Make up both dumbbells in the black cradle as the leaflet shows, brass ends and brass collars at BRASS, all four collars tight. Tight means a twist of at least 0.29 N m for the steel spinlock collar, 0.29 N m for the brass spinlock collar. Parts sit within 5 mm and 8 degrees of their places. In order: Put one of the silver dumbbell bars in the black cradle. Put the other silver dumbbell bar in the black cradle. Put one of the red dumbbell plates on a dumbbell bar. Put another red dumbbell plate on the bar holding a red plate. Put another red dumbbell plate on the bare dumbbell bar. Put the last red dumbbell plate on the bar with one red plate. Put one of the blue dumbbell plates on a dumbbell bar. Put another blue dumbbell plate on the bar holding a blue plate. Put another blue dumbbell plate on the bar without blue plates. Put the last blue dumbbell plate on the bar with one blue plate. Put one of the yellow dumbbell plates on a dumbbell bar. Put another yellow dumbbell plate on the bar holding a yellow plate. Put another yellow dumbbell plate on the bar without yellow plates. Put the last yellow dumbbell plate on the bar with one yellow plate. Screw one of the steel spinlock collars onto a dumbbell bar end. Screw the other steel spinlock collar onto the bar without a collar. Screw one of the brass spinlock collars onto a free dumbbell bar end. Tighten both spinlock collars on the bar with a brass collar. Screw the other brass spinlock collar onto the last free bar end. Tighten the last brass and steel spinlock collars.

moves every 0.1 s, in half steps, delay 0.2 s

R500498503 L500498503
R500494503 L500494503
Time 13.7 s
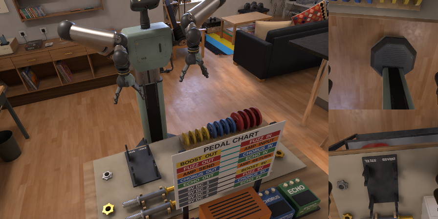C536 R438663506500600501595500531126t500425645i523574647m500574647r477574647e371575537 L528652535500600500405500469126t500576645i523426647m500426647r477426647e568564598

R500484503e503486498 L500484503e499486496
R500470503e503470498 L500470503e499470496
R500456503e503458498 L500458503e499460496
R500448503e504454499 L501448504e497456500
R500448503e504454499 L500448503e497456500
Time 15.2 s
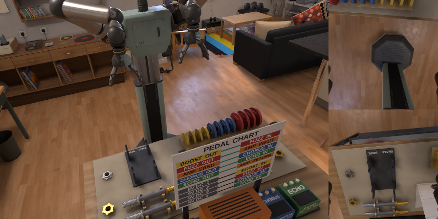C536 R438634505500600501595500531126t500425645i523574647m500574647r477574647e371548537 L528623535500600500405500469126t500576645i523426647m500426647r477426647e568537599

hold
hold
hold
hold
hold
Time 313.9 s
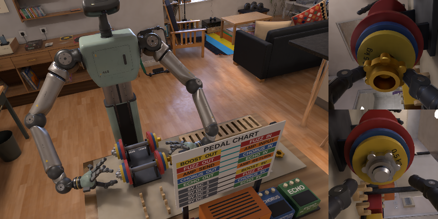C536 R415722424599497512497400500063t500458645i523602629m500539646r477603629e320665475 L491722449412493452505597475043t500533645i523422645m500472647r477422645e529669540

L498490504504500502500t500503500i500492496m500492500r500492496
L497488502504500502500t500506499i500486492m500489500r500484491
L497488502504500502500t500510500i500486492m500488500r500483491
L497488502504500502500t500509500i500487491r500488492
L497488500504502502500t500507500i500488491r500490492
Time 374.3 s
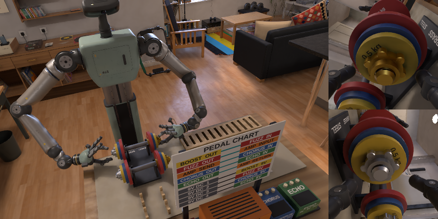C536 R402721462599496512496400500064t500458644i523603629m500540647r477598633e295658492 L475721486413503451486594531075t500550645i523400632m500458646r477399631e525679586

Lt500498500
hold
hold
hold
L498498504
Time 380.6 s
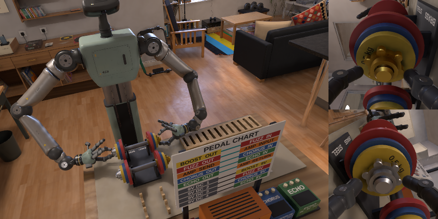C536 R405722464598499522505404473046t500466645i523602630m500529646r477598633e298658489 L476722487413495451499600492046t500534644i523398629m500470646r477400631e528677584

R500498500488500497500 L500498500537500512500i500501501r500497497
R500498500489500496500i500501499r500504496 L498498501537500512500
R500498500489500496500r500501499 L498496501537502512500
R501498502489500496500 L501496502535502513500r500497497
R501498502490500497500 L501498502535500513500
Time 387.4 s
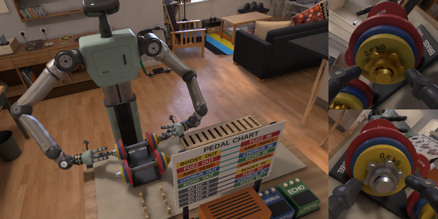C536 R405721463597504523518428433053t500464645i523601631m500535646r477603629e297658490 L475721487412507452481585548054t500536645i523400631m500465647r477400632e526678588

hold
hold
hold
R501500502507500502500t500499500m500501500 L500498503507500502500t500501500m500499500
R500500500514500505500 L500498500516500505500
R500498500521500507500 L500500500526500508500
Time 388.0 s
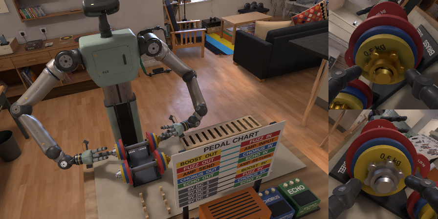C536 R405721463597504523518428433053t500464645i523601631m500534646r477603629e297658490 L475721487412507452481585548053t500536645i523400631m500465647r477400631e526678588

R500498500526500508500 L502498499531500511500
R502500499527500509500 L500498500534500511500
R502500499527500509500e504498492 L499500498537500512500
R502498499525500509500 L499500498534500511500
R502498499523500507500 L500498497531500511500
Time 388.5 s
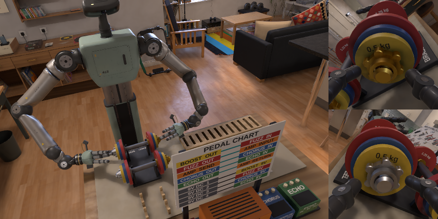C536 R405721463597505523522441422054t500463645i523601631m500535646r477603629e297659490 L476721487412511454475572565055t500537645i523400631m500465647r477400631e526678587

R504498502516500505500 L499498498525502509500
R509500505508498504500 L494500499518502506500
R515498506 L486498498510500503500
R518498506500500500500 L479498496
R511498507 L485498497
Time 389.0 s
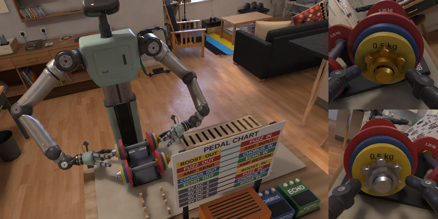C536 R407722463597507525526460412054t500463645i523601631m500535646r477603629e298659489 L475722486410515458470547583055t500537645i523400631m500465647r477400631e526679583

hold
hold
Rt500501500i500502498m500498500 Lt500498500i500498498m500502500r500497498
Rt500505500m500495500 L496498501t500495500m500505500
Rt500508500m500492500 Lt500491500m500509500
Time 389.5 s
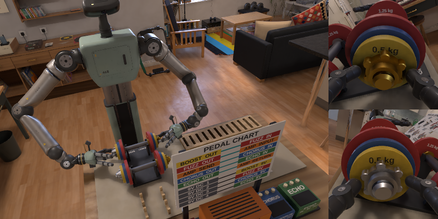C536 R409722463597507525526460412054t500463645i523601631m500535646r477603629e298659489 L473722485410516459470545584055t500537645i523400631m500465647r477400631e525680583

Rt500511500m500490500 Lt500488500m500511500
Rt500512500m500489500 Lt500488500m500511500
Rt500503499i500502498m500493498 Lt500499500m500504499
Rt500512497i500499500m500479493r500497502 Lt500491497i500499499m500518494r500504503
Rt500521492i500496503m500466485r500494505 Lt500481494i500502502m500532487r500506505
R501500502502500499500t500522492i500494505r500494505 L494498499497498500500t500475491i500505504m500538483r500506505
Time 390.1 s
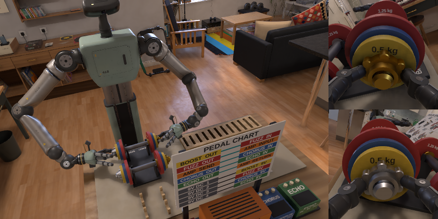C536 R409722464597507525526460412042t500470645i523600631m500529647r477603629e298659489 L473722486410516459470545584042t500531645i523400632m500471648r477397629e525680583

R501500502510500503500t500524491i500495504m500465484r500494505 L496498501490498497500i500506505r500506505
R501500502516502505500i500497502r500494505 L496498501484500495500t500474491i500506505m500538483r500506505
R501500502519502508500i500497502r500493505 L496498501481500495500i500505504r500507505
R501500502519500508500m500465485r500493505 L496500501481498495500r500507504
R501498502512498503500i500497502r500496503 L496498501485498497500i500502502r500507504
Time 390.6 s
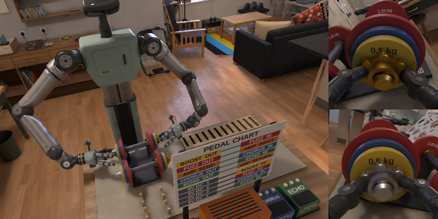C536 R409721464597507525526466410039t500470644i523592638m500527646r477595636e299660489 L473722485411516458471551581039t500529644i523407637m500473646r477406636e525680583

R502498503t500523492r500497502 Lr500507504
Rr500499500 Lt500476492r500507504
Lr500507503
R508500507507502502500r500499501 L497498500493500498500
R506500505512502506500r500495502 L497498500486500495500r500504502
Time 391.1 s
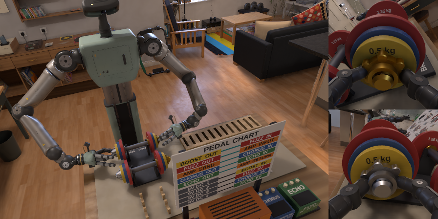C536 R408722463596507526527473408032t500474643i523588641m500524645r477587641e299659489 L473722486411514457472557577039t500529644i523412641m500473646r477416642e525680585

R508500504518500506500i500499500r500496502 L496498501481500495500
Rr500501499 L496500501485500497500
Rt500519494i500498501
Ri500496502
hold
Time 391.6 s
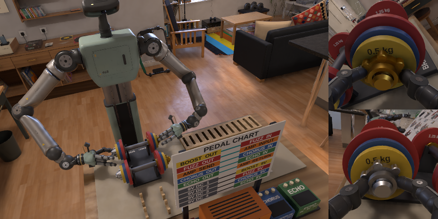C536 R408721463596508527528478406032t500474643i523586641m500524645r477581645e299660489 L473722485411514456473562574039t500529644i523412641m500473647r477422645e525680585

R508502507510502503500 L496498501490500497500
R508502507516502505500i500497501 L496498501485500497500
R508502507522502508500 L496498501481500495500
Ri500497501 L494498502482500494500
R509502505i500497501 L486498501488500497500
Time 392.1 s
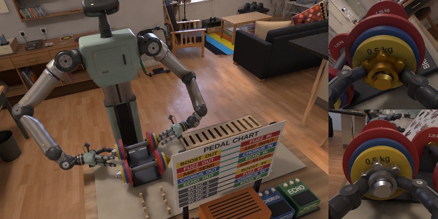C536 R408721463596508527528481406033t500474643i523581644m500524645r477584643e299660489 L473722485411513455473564572038t500528644i523412641m500473646r477423645e525680585

L486496501
hold
R509502505512502503500
R509502505518502506500 L486496501485502497500
R509502505522502508500 L486496501479502496500
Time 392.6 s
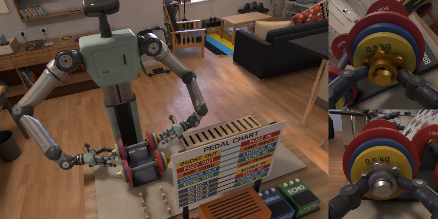C536 R408721463596508527528484405032t500474643i523578645m500524645r477584643e299660489 L474722485412513454474567569033t500525643i523412641m500475646r477423645e525679586

R509502505519502505500 L484494502482500499500
R508502507514502505500 L483492501487500500500
hold
hold
R505502506 L484490502
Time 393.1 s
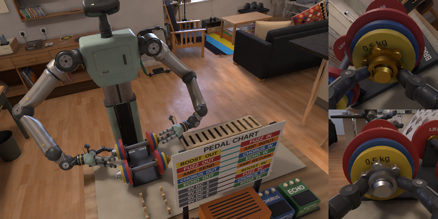C536 R408721463596508528529492405032t500474643i523578645m500524645r477584643e299660489 L474723485412513454476572565031t500525643i523412641m500477646r477423645e526679586

R504502505t500512497i500506497m500478491r500508495 L487490503t500487497i500496497m500524490r500493497
R498502504t500498501i500517491m500497499r500514490 L494490505t500501501i500493495m500503498r500483490
R491502502t500489502i500520488m500511501r500512491 L501490507t500512502i500487490m500488500r500482489
R480502498t500487502i500516490m500514501r500513489 L510490510t500514502m500484500r500486491
R474500495t500487501i500510492m500514501r500511491 L518492514t500515502m500482501r500488491
R482498496t500494500m500507500 L516498511t500507501i500494495m500491501
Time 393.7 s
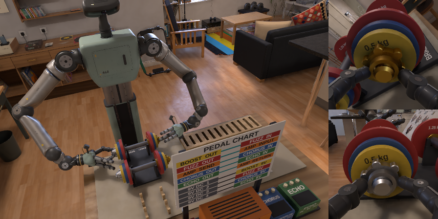C536 R407722463596508528528494404041t500469644i523595636m500528646r477593637e299660489 L475722486412512454476573564038t500530644i523405636m500475646r477407637e526679586

Rt500498500i500503497m500502500 Lt500502500m500498500
Rr500502498 L502500499m500501500
R500500500i500504497m500499500
Lm500501500
Ri500502498r500502498
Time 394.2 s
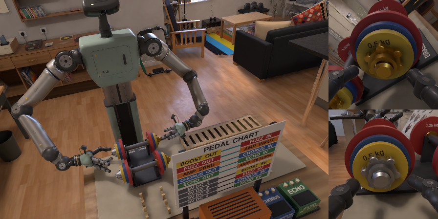C536 R404722462596509527528496404059t500461645i523600632m500538647r477602630e298659489 L478722487412511454476574562060t500539645i523398629m500462647r477398629e527677586

R493498501 L505498504
R482498496497500500500 L516498508
R479498496487500500500 L519500508496500498500
R486498498476502498500 L515500506489500496500
R491496502465502497500 L509500505484500495500
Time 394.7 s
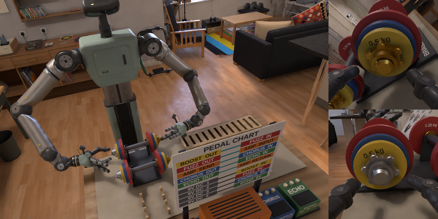C536 R402722461596509527528495404058t500461645i523603629m500537647r477601631e297658490 L479722488412511454476574562059t500539645i523397629m500462647r477398629e528677586

R494496505462502497500 L509498505481500495500
R492492503462502497500 L509492505479500493500
R494486502461502495500 L509478505478500494500
R493472501461502492500 L509460505478500494500
R491456502463502491500 L509446505479500493500
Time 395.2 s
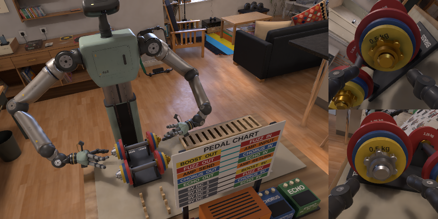C536 R399721461596515522526463411058t500461645i523603629m500537647r477601631e293654491 L483721489412508452481585549059t500539645i523397629m500462647r477397629e530675587

R491446502464502490500 L509438505479500493500
R491444502463500488500 L506436505479500493500
R491444502463500485500e482464504 L507438502479500493500
R490444500463500485500 L507438499479500493500
R492444499463500488500 L508440497479500493500
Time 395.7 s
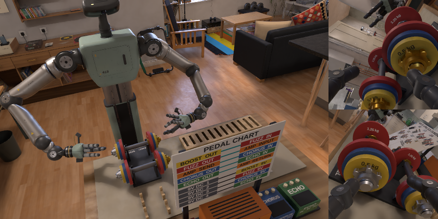C536 R397708460598512516520432430058t500461645i523603629m500537647r477601631e287645495 L485706489413504451487594532059t500539645i523397629m500462647r477397629e532671593

R496446498463500488500 L508438494481500495500
R498446497463500485500 L508438494482500496500
R499444493463500485500 L508438491482500496500
R504440489463500488500 L507438487481500495500
R508440484463500488500 L506438482481500495500
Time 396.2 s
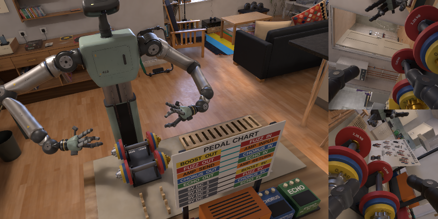C536 R396694459599505513511410457058t500461645i523603629m500537647r477601631e283636496 L487689487413500451492599515059t500539645i523397629m500462647r477397629e534667596

R509440483465500487500 L505442484484500495500
R509440483465500487500 L506450485486500495500
R509448485469500489500 L504464489490500497500
R509460488475500491500 L502482496494500499500
R505474494484500495500
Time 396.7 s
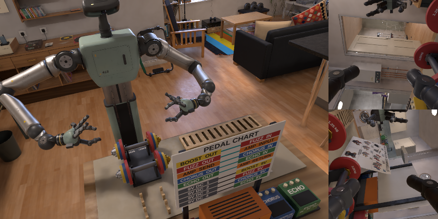C536 R399678454599499512500400490058t500461645i523603629m500537647r477601631e281632496 L489675482413497451497600500059t500539645i523397629m500462647r477397629e536666594

R502488499493500498500
hold
hold
hold
hold
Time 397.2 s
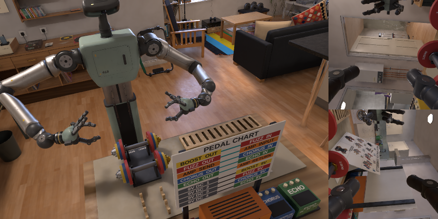C536 R400673453599497513497400500058t500461645i523603629m500537647r477601631e281631496 L489673482413497451497600498059t500539645i523397629m500462647r477397629e536666594

hold
hold
hold
hold
hold
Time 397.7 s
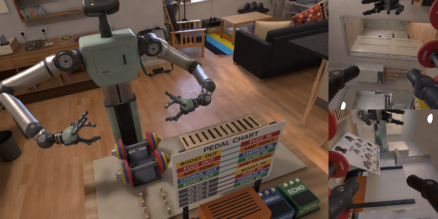C536 R399673453599497513497400500058t500461645i523603629m500537647r477601631e281631496 L489674482413497451497600498059t500539645i523397629m500462647r477397629e536666594

done
